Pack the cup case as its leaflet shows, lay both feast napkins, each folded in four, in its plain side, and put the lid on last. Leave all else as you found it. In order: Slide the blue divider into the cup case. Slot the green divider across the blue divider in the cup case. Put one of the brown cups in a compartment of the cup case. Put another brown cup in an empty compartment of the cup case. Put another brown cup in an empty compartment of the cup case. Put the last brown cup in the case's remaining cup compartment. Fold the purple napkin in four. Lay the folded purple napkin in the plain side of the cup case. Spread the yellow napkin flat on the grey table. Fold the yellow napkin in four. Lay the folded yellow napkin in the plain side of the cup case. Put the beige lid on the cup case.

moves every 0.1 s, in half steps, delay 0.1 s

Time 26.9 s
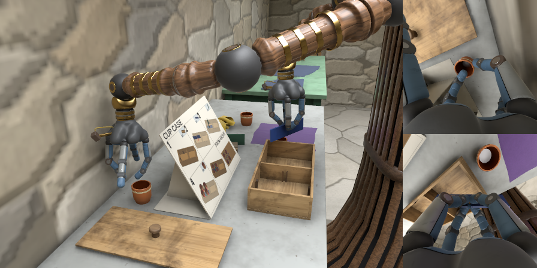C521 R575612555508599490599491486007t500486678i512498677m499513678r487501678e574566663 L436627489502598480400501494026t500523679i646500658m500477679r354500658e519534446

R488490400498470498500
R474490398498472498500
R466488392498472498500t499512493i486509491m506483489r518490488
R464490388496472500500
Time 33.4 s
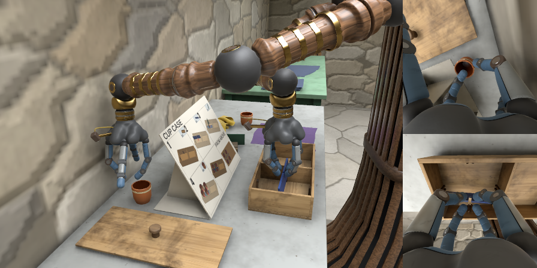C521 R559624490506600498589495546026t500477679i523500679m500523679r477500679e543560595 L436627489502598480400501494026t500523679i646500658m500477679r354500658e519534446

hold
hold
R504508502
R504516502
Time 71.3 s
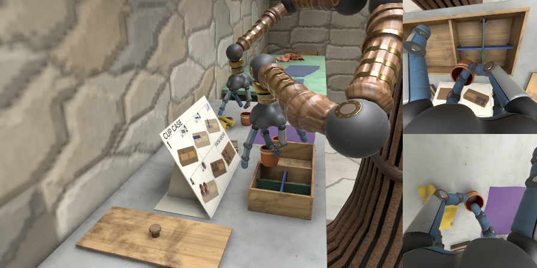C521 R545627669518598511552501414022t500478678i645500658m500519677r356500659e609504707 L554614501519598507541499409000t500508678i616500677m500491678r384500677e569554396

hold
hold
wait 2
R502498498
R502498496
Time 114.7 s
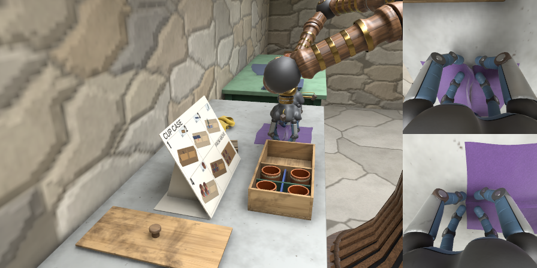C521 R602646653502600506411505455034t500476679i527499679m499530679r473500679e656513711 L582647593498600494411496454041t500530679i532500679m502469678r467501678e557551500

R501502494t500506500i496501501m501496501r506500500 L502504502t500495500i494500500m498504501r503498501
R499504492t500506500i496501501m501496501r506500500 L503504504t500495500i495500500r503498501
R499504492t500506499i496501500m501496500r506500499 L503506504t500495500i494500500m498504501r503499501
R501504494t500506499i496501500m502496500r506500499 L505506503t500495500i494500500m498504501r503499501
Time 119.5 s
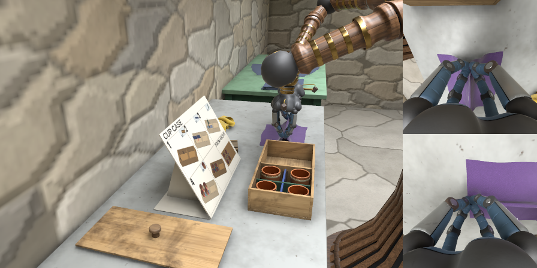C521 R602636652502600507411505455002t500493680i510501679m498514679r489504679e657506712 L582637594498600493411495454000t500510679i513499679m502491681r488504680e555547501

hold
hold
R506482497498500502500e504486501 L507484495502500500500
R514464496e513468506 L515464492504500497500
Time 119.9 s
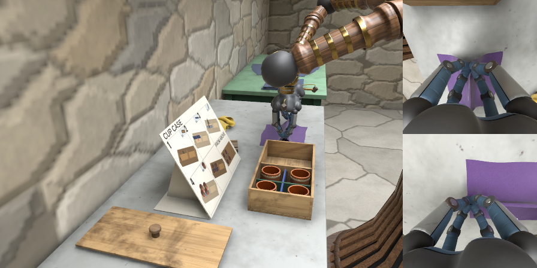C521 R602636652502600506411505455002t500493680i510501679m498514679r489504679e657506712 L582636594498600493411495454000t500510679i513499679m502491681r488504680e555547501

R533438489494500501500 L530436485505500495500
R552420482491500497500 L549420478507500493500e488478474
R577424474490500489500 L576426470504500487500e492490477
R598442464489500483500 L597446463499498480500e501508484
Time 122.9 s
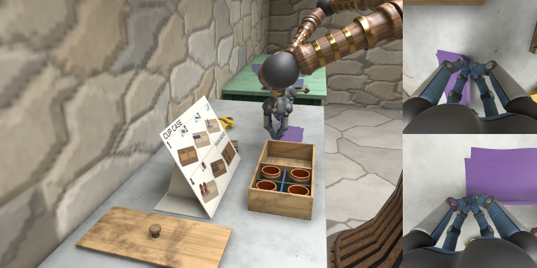C521 R592639654500600500411500453002t500493680i510501679m498514679r490503678e656509711 L574639595501600500412500453000t500509678i513498679m502491682r488503680e554546495

hold
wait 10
Rt500525482i466499474m502467475r531497476 Lt500479485i468502476m498538471r534497474
Rt500510491i483499486m502482486r516497487 Lt500492492i483502487m498517487r518497486
Rt500491498i505499497m501502497r494497498 Lt500510500i503502497m498493497r497497496
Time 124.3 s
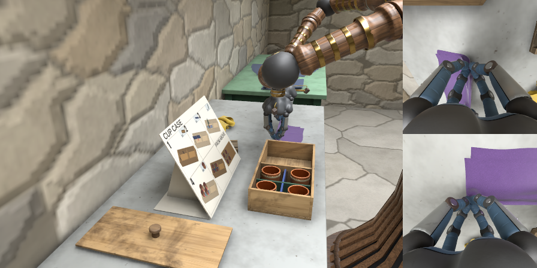C521 R592639654500600500411500453001t500493680i510501679m499514679r490503678e656509711 L574639595501600500412500453000t500509678i513498679m502491682r488503680e554546495

Rt500484500i514499500m501511500r485497501 Lt500513501i512502500m499485497r488497499
Rt500483501i515500502m501513502r483498504 Lt500516503i513502502m499483499r487496501
Rt500489501r488500503 Lt500510502
Rt500497500i504500501m500504501r496500501 Lt500503500i504500501m500495500r496500501
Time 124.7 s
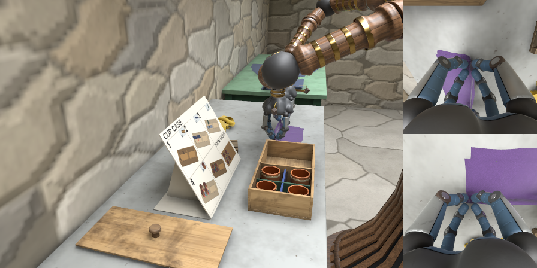C521 R592639654500600500411500453024t500478679i521500678m500521678r479500678e656509711 L574639595501600500412500453022t500522678i521500678m500480678r479500678e554546495

Lm500499500
R500490498m500499500 L502490498500500502500t500499500i499500500m500501500
R502474498e496476501 L502474498
R510458486 L497460507502500502500
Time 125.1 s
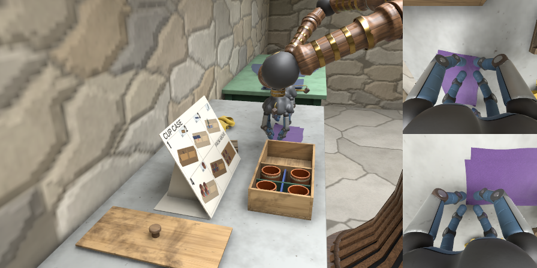C521 R592638654500600500412500453031t500475679i525500679m500526679r475500679e656509711 L574638595500600500412500453031t500525679i526500679m500474678r475500679e554546495

R527450463 L486452526502500502500
R547462438500500498500t500495500i505500500m500505500r495500500 L471464549501500504500t500505500i505500500m500495500r495500500
R563490413497500496500t500489500i510500500m500511500r490500500 L460492569501500504500t500511500i511500500m500489500r489500500
R575514397497500494500t500485500i515500500m500515500r485500500e472542488 L452514582503500504500t500515500i516500500m500484500r484500500
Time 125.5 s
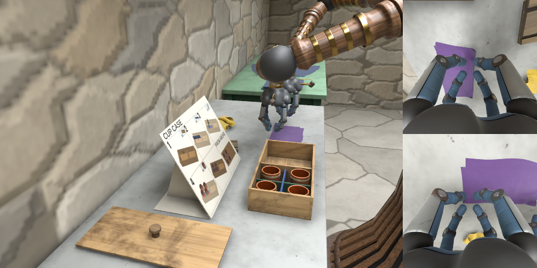C521 R598629647500600500412500453032t500474679i526500679m500526679r474500679e657503712 L570629601498600500412499453032t500526679i526500679m500474679r474500679e553542499

R579520395499500494500t500483500i518500500m500518500r482500500 L451520587503500506500t500517500i518500500m500482500r482500500
R577520395499498494500t500483500i519500500m500518500r481500500 L450518585t500517500i519500500m500481500r482500500
R575518397t500487500i515500500m500515500r485500500 L452518582503500506500t500513499i514500500m500486500r486500500e521498584
R557520414499500496500 L470522565503500508500t500507500e521498570
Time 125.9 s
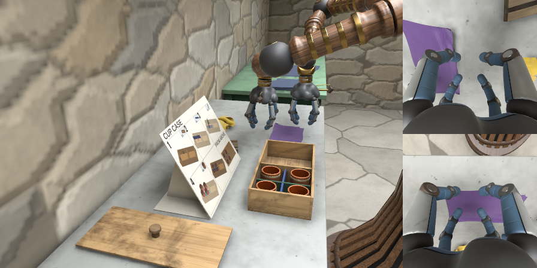C521 R614633625504600499412503453071t500454679i545500679m500545679r455500679e651515708 L559633620496600501412497453072t500546679i545500679m500455678r455500679e556542517

R516526445499500496500 L506526540t500503500e519508544
R478530475 L534528513e515518518
R453528499498500498500 L551528492e510524498
R447524510 L554526483502500502500e507522491
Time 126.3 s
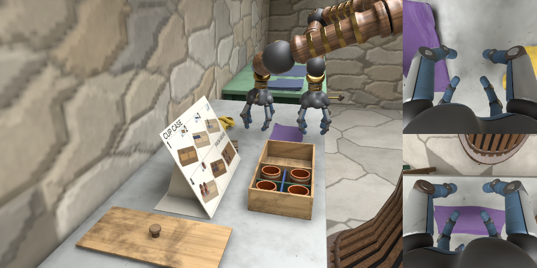C521 R619639612506600499412504453088t500447679i554500679m500554679r446500679e643526703 L559639630493600501412495453087t500554679i553500679m500447678r446500679e560543527

R455518513 L548520484e505518493
R471510509 L533510489e504512497
R486504504
L503500495
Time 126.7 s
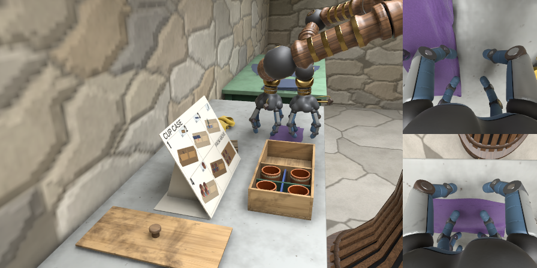C521 R609643614506600498412505453088t500447679i554500679m500554679r446500679e640526701 L568643627493600502412494453088t500554679i553500679m500447678r446500679e560546525

hold
hold
R506500497 L504500497
R509502495 L510502496
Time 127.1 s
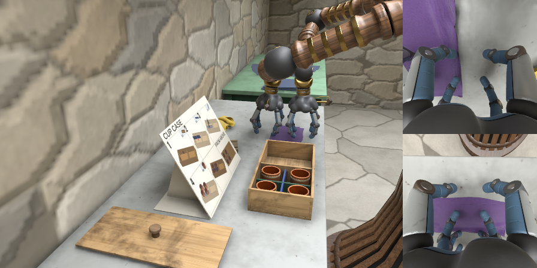C521 R608643615506600498412504453088t500447679i554500679m500554679r446500679e641526701 L569644627493600502412495453088t500554679i553500679m500447678r446500679e560547525

R511506494 L511506494
R507510495 L507510495
R504510497 L504512497
R502508498 L500510498
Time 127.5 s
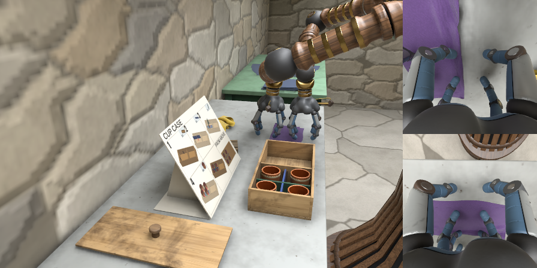C521 R610645614506600498412504453088t500447679i554500679m500554679r446500679e641528701 L570646626493600502412495453088t500554679i553500679m500447678r446500679e561548525

L500506498
R500504498 L500508498
Rt500505500i495500500m500495500r504500500 L502506498t500495500i496499501m500504501r504500500
R498504498 Li497499501m500503501
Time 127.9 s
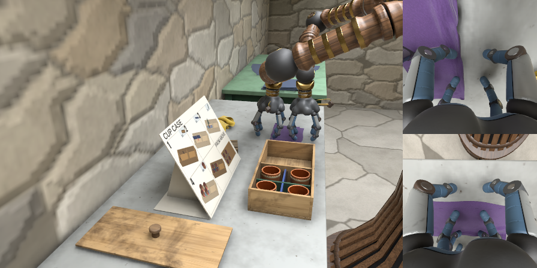C521 R610646614506600498412504453087t500447679i554500679m500553679r446499678e641529701 L570646626494600502412495453087t500554679i553501678m500447678r446500679e561548525

R498504498500500502500t500505500i495500500m500495500 L504506497500500500500t500495500i496499501m500504501r504500500
R498504500t500505500i495500500m500495500r504501501 L503506495500498498500t500495500i496499500m500504500r504500500
R498504500503500504500t500505500i495500500m500495500 L505506495500498498500t500495500i496499500m500504500r504500500
R498504500503500504500t500505500i495500500m500496500r503501501 L505504495500500498500t500495500i496499500m501504500r504500500
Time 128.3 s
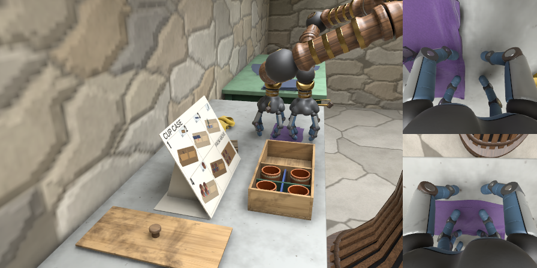C521 R609646615504600499412503453074t500454679i547500679m500547679r451499678e641529701 L571647626496600501412497453076t500546679i548501678m499451678r452500679e562549525

R498504498501500504500t500505500i495500500m500496501r504501501 L505504495500500498500t500495500i497499500m501504500r504500500
R498504498501500504500t500505500i495500500m500496501r504501501 L505504495499500496500t500495500i497499501m501504501r504500500
R498504498t500505500i495500500m499496500r504502500 L507504495499500496500t500495500i497499501m501503501r504500500
R496504501500500502500t500505500i495500500m499495500r504501500 L508504497499500496500t500495500i497499501m501503501r504500500
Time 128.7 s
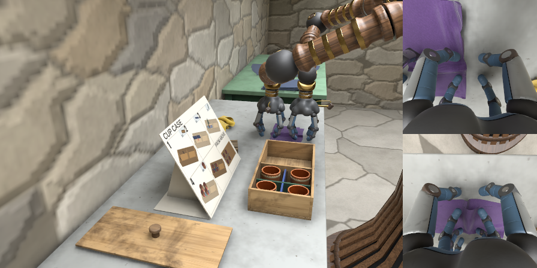C521 R608647615500600500412500453062t500460679i541500679m501542679r456499679e642530701 L572647626499600501412499453064t500540679i544501678m499456678r456500679e562549525

R496504501501500504500t500505500i495500500m499495500r504501500 L508504497497500496500t500495500i497499500m501504500r504500500
R498502500501500504500t500505500i495501500m499496500r503501501 L506504497497500496500t500495500i497499500m501504500r504500500
R496504501503500504500t500505500i495501500m500495500r504501500 L505502495499500496500t500495500i496499500m501504500r504500500
R494504501503500506500t500505500i495500500m500495500r504501500 L507504495499500496500t500495500m500504500r504500500
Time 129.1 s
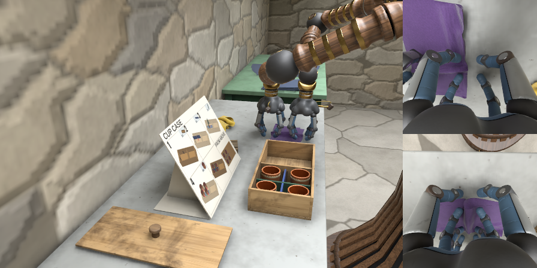C521 R607647615498600500412498453052t500466679i537500679m500537679r460499679e642530701 L573647626501600499412501453055t500535679i540500678m500461678r460500678e562550526

R494504501t500505500i495500500m500495500r505500500 L507504495499500496500t500496500i497500500m500504500r504500500
R494504503501500506500t500505500i496500500m500495500r504500500 L510504496499500494500t500496500i496500500m500504500r504500500
R494504503501500508500t500504500i495501500m500495500r504500500 L510506496499500494500t500496500m500504500r504500500
R494504501503500508500t500504500i496501500m500495500r505500500 L510506496499502494500t500496500i496500500m500504500r504500500
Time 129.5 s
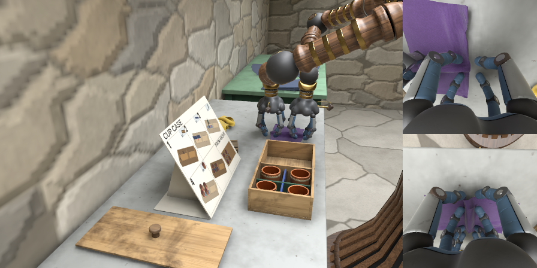C521 R606647615495600501412496453039t500473678i530499678m500531679r466500679e642531701 L574647625504600499412503452043t500529678i535500678m500466678r465501678e562550525

R494504501503500508500t500504500i496501500m500495500 L509506495497502492500t500496501i496500501m500504501r504499501
R494504501t500503501i496500501m500495500r505500500 L509506495497500492500t500497501m500504501r503499501
R494502501501500506500t500503501m500495500r505500500 L509506495t500496500i496500500m500505500r504499500
R494504501501500508500t500503501i496500501m500495500r505500500 L509506495499500494500t500495500i494500499m500506499r504499500
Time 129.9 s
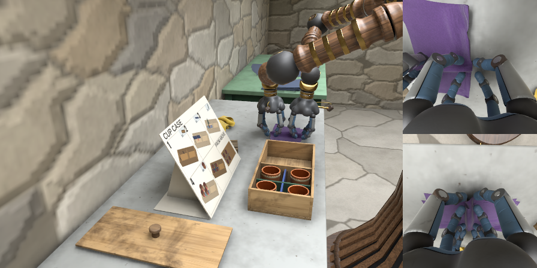C521 R605647615492600503412494453028t500478678i525499679m500525679r471500679e643531701 L575647625507600498412505453034t500523679i531500679m500470679r470501679e563551526

R494504501503500508500t500504500i495501500m500494500r505500500 L509506495499500492500i494500500m500506500r504499501
R494504501t500504500i495501500m500494500r505500500 L510506496499500492500t500497501m500505500r503499501
R494504501501502506500t500504500i495501500m500494500r505500500 L510506496497500492500t500496501i495500500m500505500r503499501
R494504501501502508500t500504501i496501501m500494500r505500500 L509506495i495500500m500506500r504499501
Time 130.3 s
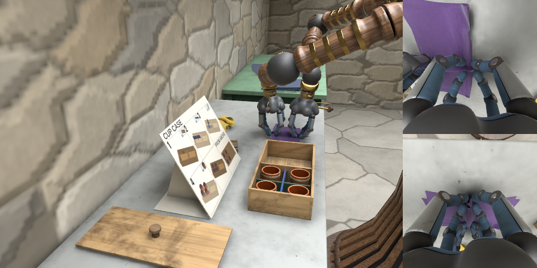C521 R604647616488599504412491452017t500483678i519499678m500519679r477500679e643532701 L576647625511599497412508453021t500518678i525500679m500477679r475501678e563551525

Rt500503501i496501501m500494500r505500500 L509508495499500494500t500496501i495500500m500506500r504500501
R498502500t500504501i496500501m500493500r506500500 Lt500495500i494500499m500506499r504500500
R498504500t500505500i495500500m500493499r506500499 L505506495t500495500i494501499m500506499r504500500
Rt500505500i494500500m500492499r506500500 L506506497t500495500i494501499m500506499r504500500
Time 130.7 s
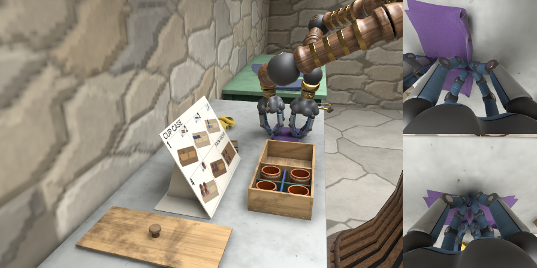C521 R603646616486599504412489453006t500488679i515500679m500513680r482500680e645533702 L577647624513599497413510452008t500511679i520499679m500483679r481500678e563552525

Rt500501499i498500499m500491500r507500499 Lt500496500i495500500m500505500r504500501
Rm500490500r508500499 L506506497t500495500i494500500m500506500r504500501
R498506500502500502500m499492498r509501498 Lt500495501i493500499m500508499r505499500
Rt500507496i490500495m499489493r510502494 Lt500499499i492501499m500504498r506499500
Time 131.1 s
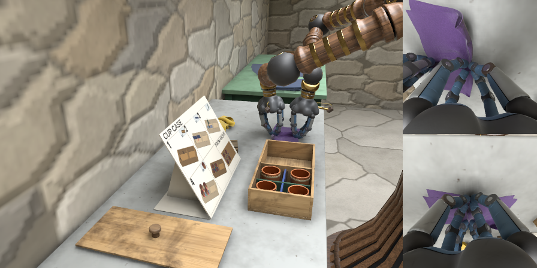C521 R603646616485599504413489453003t500487680i514500680m501509683r484497682e645533702 L577646625513599497413510452004t500508680i517499681m500484682r484500680e563552526

Rt500517491i477500487m499476483r523503485 Lt500494497i491501496m500511495r507500497
R502504500t500526484i465500476m498463471r535503474 Lt500483491i476501486m500526485r521500488
Rt500527482i463499472m498459468r538502471 Lt500473484i465500475m500538474r532500477
Lt500470480i460501469m499542468r537500472
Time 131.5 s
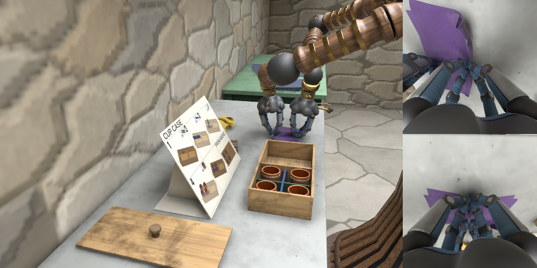C521 R603646616485599505413489453000t500489679i512501679m502509682r486498680e645533702 L577646625513599497413510452000t500506680i516499681m501486681r486500680e563552526

Li460502470
hold
R502502500 L506506497m500542469
R502494500 L504498497498502498500
R504484499500500498500 L504486497
R504468499 L500468498
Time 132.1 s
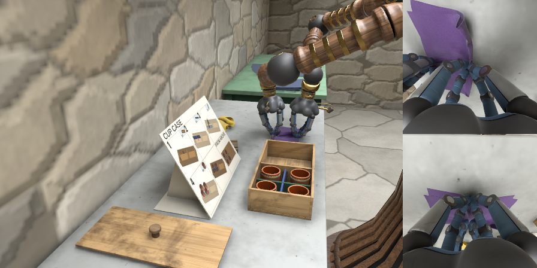C521 R603646616485599505413489453000t500490679i512501679m502509682r486498680e645533702 L577646624514599496413511453000t500505680i515498681m500486681r487499679e563552526

R506456497i464499473 L498454498
R505460495 L498458498
R504470497 L497470496
R502484498 L498484498
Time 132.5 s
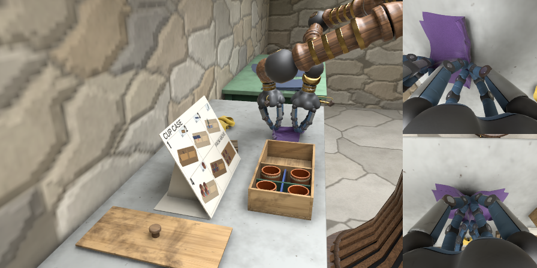C521 R604638616486599504413489453000t500490679i512501679m502509682r486497680e645528703 L577639625514599496412510453000t500505680i515498681m500486681r487499679e561549525

hold
hold
hold
hold
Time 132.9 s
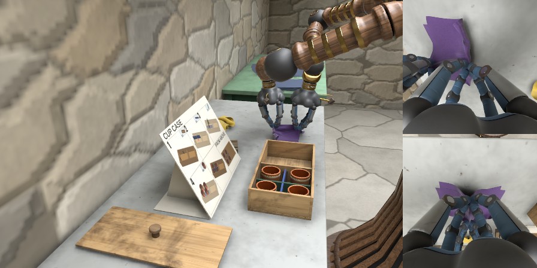C521 R604636616486599504413489453000t500490679i512501679m502509682r486497680e645527704 L576637625514599495412511453000t500505680i515498681m500486681r487499679e561548525

R503484493 L499484494
R502466488e488478500 L498464488e489480494
R501438478e479464497 L497434478e479468481
R498418464e469462493 L496414464e472462466
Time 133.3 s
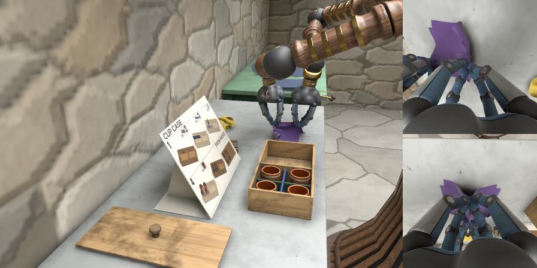C521 R604633615486599504413489453000t500490679i512501679m501509682r486497680e644525704 L576633624514599495412511453000t500505680i515498681m500486681r487499679e560546524

R498422434e441480473 L496418436e470470440
R497438405500500498500e415506448 L495436406e472480413
R498470385e401534424 L496466383500500502500e477494394
R497496377499500496500e398552407 L495494377e488504386
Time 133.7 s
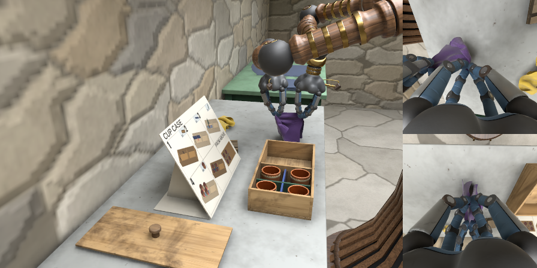C521 R603616599486599504412490453000t500490679i512501679m501509682r486497680e632521697 L575616608513599496412510453000t500505680i515498681m500486681r487499679e553540510

R496510381e408556401 L494510382e499510389
R491516390e422550403 L489514388498500500500e504506396
R484520397e435544405 L482518398e507504402
R479524404e445538409 L475522405e510502407
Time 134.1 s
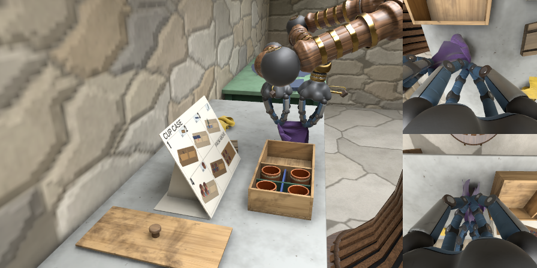C521 R601618574488599504412491453000t500490679i512501679m501509682r486497680e611532677 L573618583512599497412509453000t500505680i515498681m500486681r487499679e552541485

R476524409e454534414 L474524409e515502413
R476522413e461530417 L474522411e517500416
R477520421e468524424 L477518419e519498424
R481518428 L478516426e518496434
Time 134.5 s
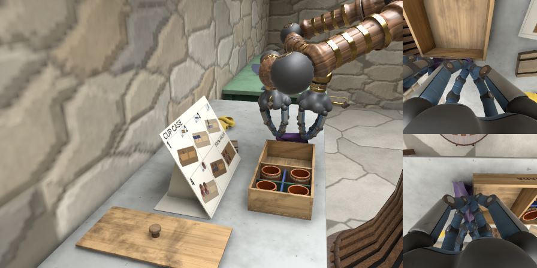C521 R595623555488599504412492453000t500490679i512501679m502509682r486497680e600539657 L568623564513599497412510453000t500505680i515498681m500486681r487499679e555542465

R479516432 L479514430e519494438
R480516434500500502500 L481514432498500498500e519494442
R482514436 L484514436e520496446
R483514440499500504500 L485512440e519494451
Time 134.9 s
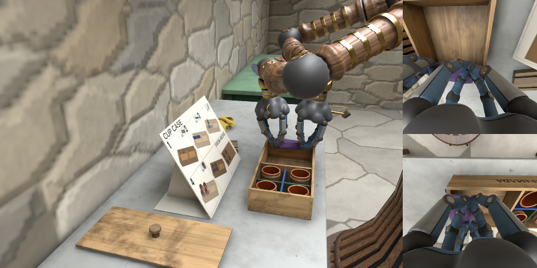C521 R590627540488599505412492453000t500490679i512501679m502509682r486497680e595542641 L563627548513599496412510453000t500505680i515498681m500486681r487499679e560541450

R481514446 L485512446
R482512452 L486512452500500498500
R488512461 L490510459
R491510469 L495508466
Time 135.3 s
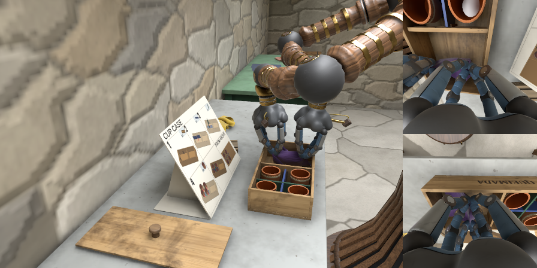C521 R586630528487599505412491453000t500490679i512501679m502509682r486497680e592545629 L559630537515599496413511453000t500505680i515498681m500486681r487499679e564540440

R495504483 L499504482498500500500
hold
hold
hold
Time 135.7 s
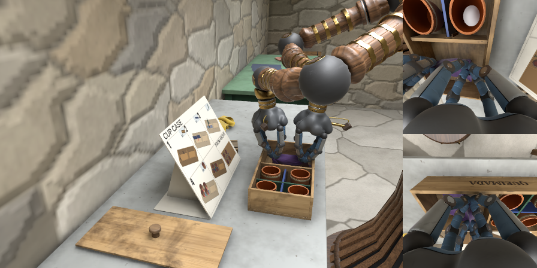C521 R585631525487599505412490453000t500490679i512501679m502509682r486497680e592546625 L559631533515599496413511453000t500505680i515498681m500486681r487499679e566539436

R502498502500500502500
hold
hold
L503498504
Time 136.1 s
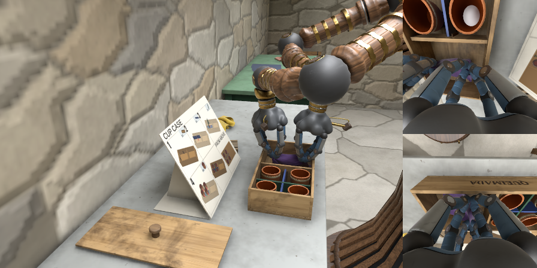C521 R585631525486599505412490453000t500490679i512501679m501509682r488495679e592546624 L559631533515599496413511453000t500505680i515498681m500486681r487499679e566539436

L503498504
hold
hold
R502496502t500525483m499460469r535504474 L502496500t500473481i462502471m500541469r534501474
R502494502t500517488i474499482m499471478r525504482 L502492502t500483488i471502479m500531478r525501482
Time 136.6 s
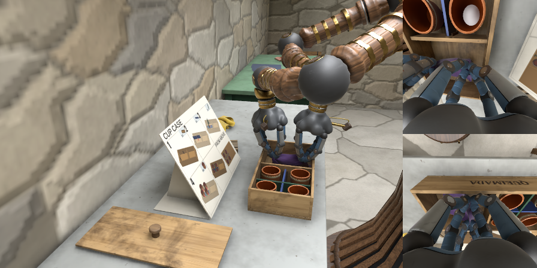C521 R585631525486599505412490453000t500490679i512501679m501509682r488495679e592546625 L559631533515599496413511453000t500505680i515498681m500486681r487499679e566539436

R502492502t500502496i493499494m499494492r507504494 L502490502t500501495i490502491m500511491r507501493
R502492502t500490500i507498499m499509497r493504499 L502492502t500514499i504501498m500495497r493501500
R502494500t500489501i509498501m499511498r491504501 Lt500515500i506501499m500492499r492500501
Rt500489501i509498501m499512499r491504501 Lt500515501i506500500m500489501r491499502
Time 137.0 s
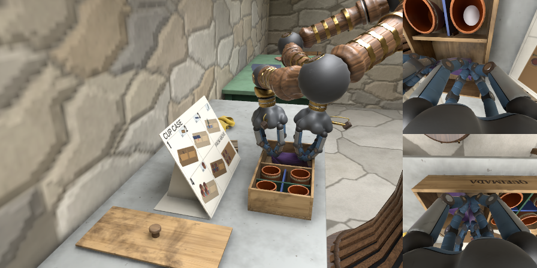C521 R585629525486599505412490453004t500487677i514502678m501511679r486497677e591546625 L559629533515599496413511453002t500510678i516500678m500488678r486501677e566539436

Rt500496500i505500501m499508500r495502501 Lt500506500m500494501r496499501
Ri501500500m500502500r499500500 Lt500501500i501500500m500499500
Rt500501500m500499501 Lt500498500
hold
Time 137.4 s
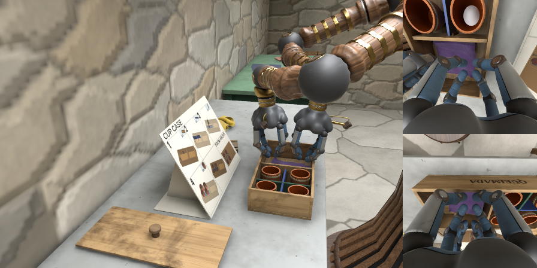C521 R585629525486599505412490453025t500478678i521500679m500522678r479500678e591546625 L559629533515599496413511453024t500522679i521500678m500479678r479500679e566539436

hold
hold
R503498504e499494504
R505500505e499494504
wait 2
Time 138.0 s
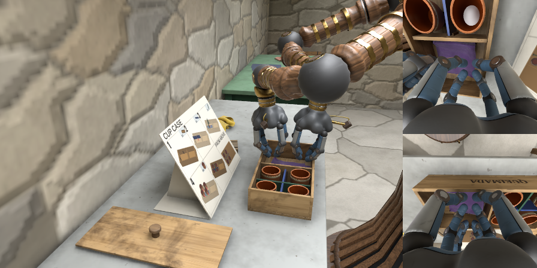C521 R585629525486599505412490453023t500479678i521500679m500521679r479500678e591545625 L559629533515599496413511453022t500521679i521500678m500479678r479500679e566539436

hold
R512484498
R522468499498498500500
R531452517
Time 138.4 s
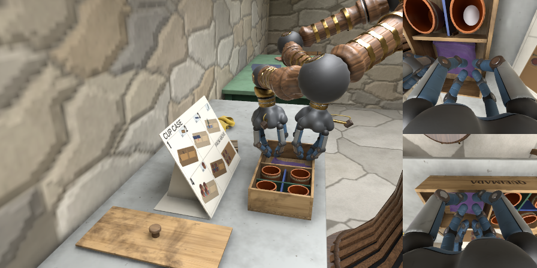C521 R587627525486599504412489453023t500479678i521500678m500521679r479500678e591545625 L559629533515599496413511453022t500521679i521500678m500479678r479500679e566539436

R533446545496498501500t500497500i504500500m500504500r496500500e502476554 L502496502500500502500
R517468582494494501500t500491500i510500500m500510500r491500500e517478597 L495484505
R498496618494492501500t500486500i515500500m500515500r486500500e539484634 L485466510
R490510633492492501500t500483501i517500501m500518501r483500501e558484651 L480444525504490497500
